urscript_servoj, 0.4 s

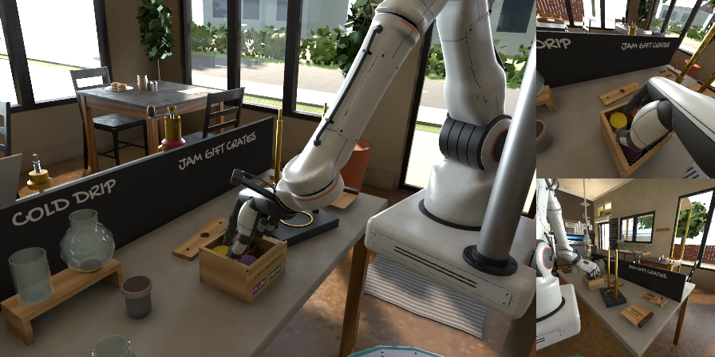R joints -75 23 127 -85 57 160, 359 425 857, 28 33 -90, 82 -58 4, 22, tips 22 37 176, 22 97 178, 9 64 89, -15 61 79, -31 60 72. Torso joints 514. Base. Camera -212 884 1322, 66 -65 -38, -69 -72 4
servoj([-1.3078, 0.4031, 2.2130, -1.4888, 1.0034, 2.7968])
rq_move(213)
set_thumb([0.022, 0.037, 0.176])
set_index([0.022, 0.097, 0.178])
set_middle([0.009, 0.064, 0.089])
set_ring([-0.015, 0.061, 0.079])
set_little([-0.031, 0.060, 0.072])
set_torso([0.514])
set_base([0.000, 0.000, 0.0000])

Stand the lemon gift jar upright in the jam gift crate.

servoj([-1.3219, 0.2627, 2.2704, -1.4295, 1.0489, 2.6875])
rq_move(210)
set_thumb([0.021, 0.035, 0.176])
set_index([0.022, 0.098, 0.178])
set_middle([0.009, 0.062, 0.096])
set_ring([-0.014, 0.059, 0.084])
set_little([-0.032, 0.057, 0.076])
set_base([0.000, 0.000, 0.0001])
